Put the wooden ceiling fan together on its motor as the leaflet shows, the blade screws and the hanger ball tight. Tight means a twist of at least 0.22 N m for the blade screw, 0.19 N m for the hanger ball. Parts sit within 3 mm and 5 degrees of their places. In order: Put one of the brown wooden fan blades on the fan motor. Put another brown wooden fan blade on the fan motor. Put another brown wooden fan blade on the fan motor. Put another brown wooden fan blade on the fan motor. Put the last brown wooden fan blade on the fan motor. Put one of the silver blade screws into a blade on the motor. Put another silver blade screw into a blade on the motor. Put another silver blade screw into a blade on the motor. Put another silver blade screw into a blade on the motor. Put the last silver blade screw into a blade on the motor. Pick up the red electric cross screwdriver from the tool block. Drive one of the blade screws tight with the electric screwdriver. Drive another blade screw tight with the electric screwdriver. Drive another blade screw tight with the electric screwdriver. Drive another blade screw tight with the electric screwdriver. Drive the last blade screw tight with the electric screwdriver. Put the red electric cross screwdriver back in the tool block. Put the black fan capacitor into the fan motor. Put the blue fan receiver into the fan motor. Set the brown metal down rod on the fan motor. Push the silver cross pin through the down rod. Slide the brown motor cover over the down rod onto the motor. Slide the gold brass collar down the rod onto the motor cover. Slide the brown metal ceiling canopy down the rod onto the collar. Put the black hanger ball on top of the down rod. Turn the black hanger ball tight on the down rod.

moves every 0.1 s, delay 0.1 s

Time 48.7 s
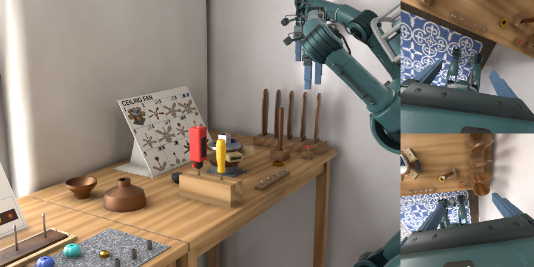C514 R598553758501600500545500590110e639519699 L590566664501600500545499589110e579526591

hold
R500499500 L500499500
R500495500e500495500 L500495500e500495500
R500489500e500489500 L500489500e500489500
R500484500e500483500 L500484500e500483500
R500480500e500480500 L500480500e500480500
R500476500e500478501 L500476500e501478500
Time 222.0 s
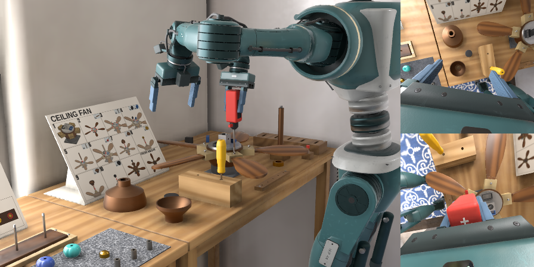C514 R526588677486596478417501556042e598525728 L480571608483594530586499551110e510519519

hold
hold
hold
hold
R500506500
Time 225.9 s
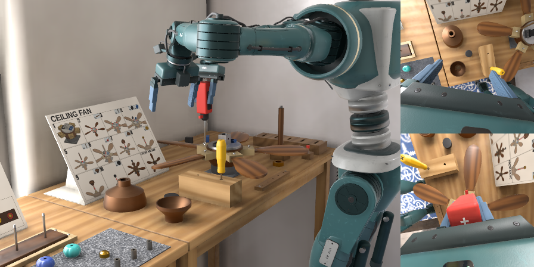C514 R501582685485596478417500556042e582524717 L480571608483594530586499551110e510519519

hold
R501506500499501500500
R501512500
R501512500
R500508500e498501499
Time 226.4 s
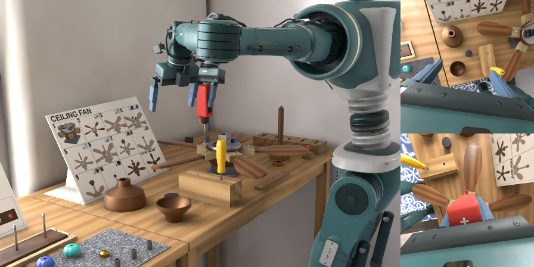C514 R502585685485596477417500556042e583526717 L480571608483594530586499551110e510519519

R500506500e499501499
R500505500e498501499
R500505500
R500507500
R500508500
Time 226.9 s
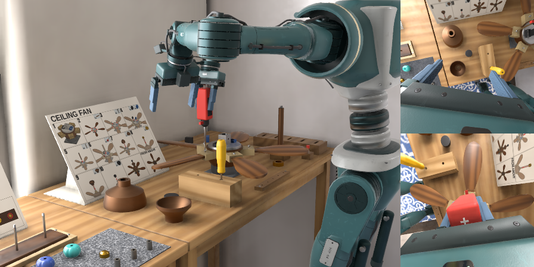C514 R502587685485596477417500557042e582526717 L480571608483594530586499551110e510518519

hold
hold
hold
hold
hold
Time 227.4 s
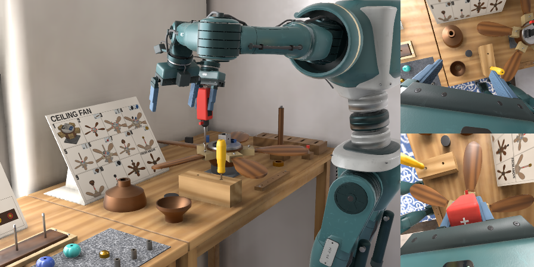C514 R502587685485596477417500556042e582527716 L480571608483594530586499551110e510518519

hold
hold
hold
hold
hold
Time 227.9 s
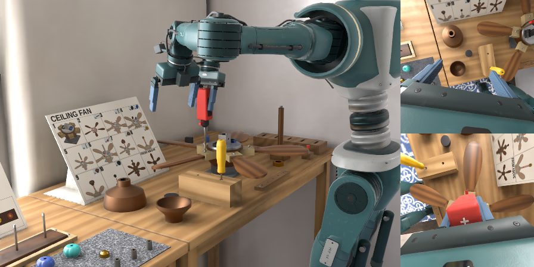C514 R502587685485596477417501556042e582527716 L480571608483594531586499551110e510518519

R500507500
hold
hold
R500507500
hold
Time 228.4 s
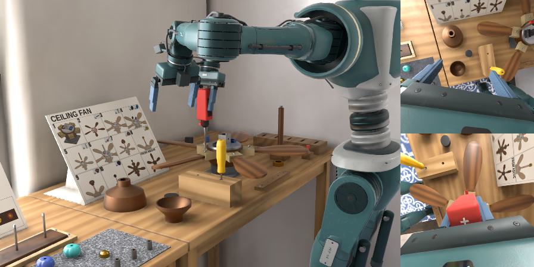C514 R502588685485596477417501556042e582527716 L480571608483594531586499551110e510518519

hold
hold
hold
R500507500
hold
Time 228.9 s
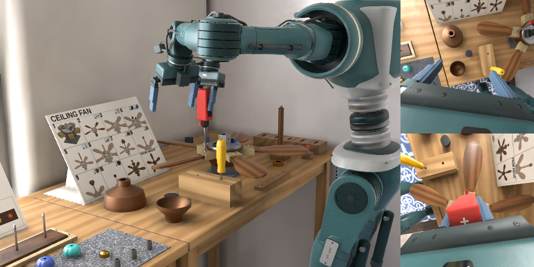C514 R502588685485596477417501556042e582527716 L480571608483594530586499551110e510518519

hold
hold
hold
hold
hold
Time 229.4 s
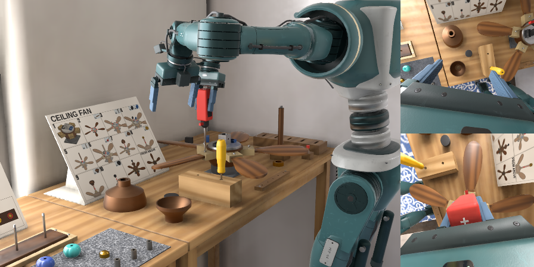C514 R502588685485596477417501556042e582527716 L480571608483594530586499551110e510518519

hold
hold
hold
R500506500
hold
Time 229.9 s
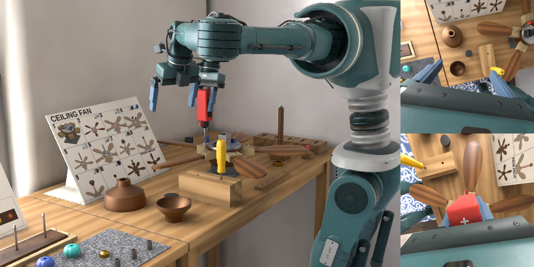C514 R502588685485596477417501556042e582527716 L480571608483594530586499551110e510518519

hold
R500506500
hold
hold
hold
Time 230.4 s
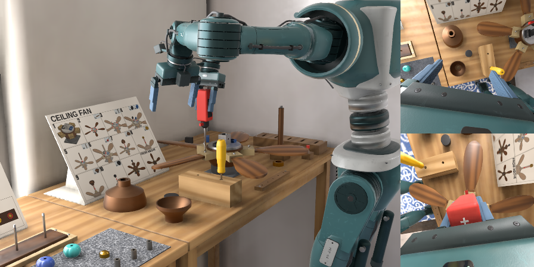C514 R502588685485596477417500555042e582527716 L480571608483594531586499551110e510518519

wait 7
R500507500
hold
hold
hold
R500504500500501499500
R500500501500500499500
R499487502500500500500
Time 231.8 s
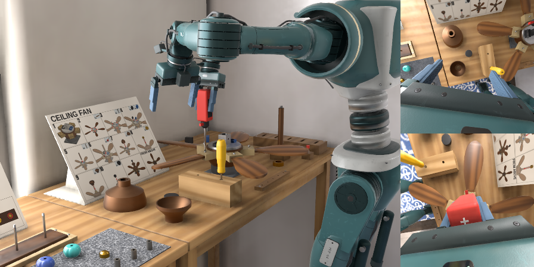C514 R502588684486596477416500554042e582527716 L480571608483594530586499551110e510518519

R497473506500500501500
R491465522502499503500
R488478538503498504500
R493493547501500502500
R502504546499502499500e504501504
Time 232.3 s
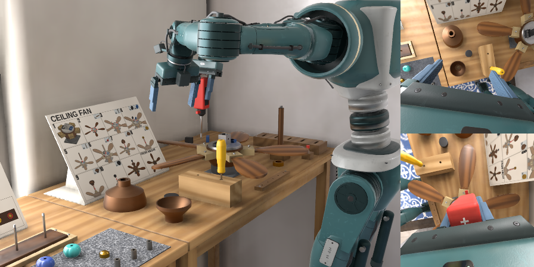C514 R498578693483596479415496553042e582523717 L480570608483594531586499551110e510518519

R510510537499503497500
R511509527499503497500
R507506513499502498500
hold
hold
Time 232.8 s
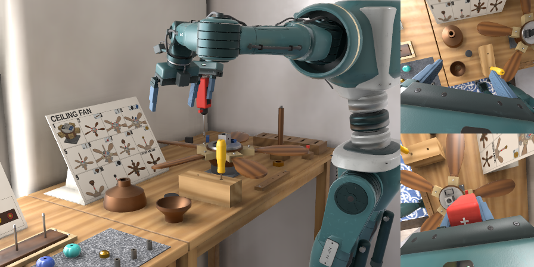C514 R501582711485596477417501556042e584525718 L480571608483594530586499551110e510519519

hold
R500499500
R500500500
R500506500
R500511500
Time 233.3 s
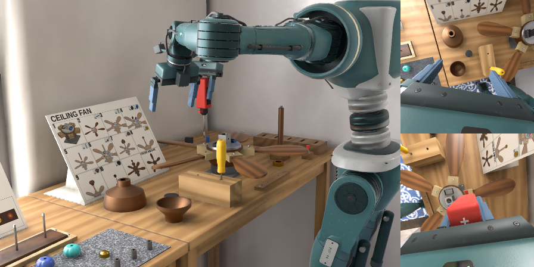C514 R501583710485596477417501556042e584525718 L480571608483594530586499551110e510519519

R500511500
R499507500
R500505500501500500500
R500505500
R500505500
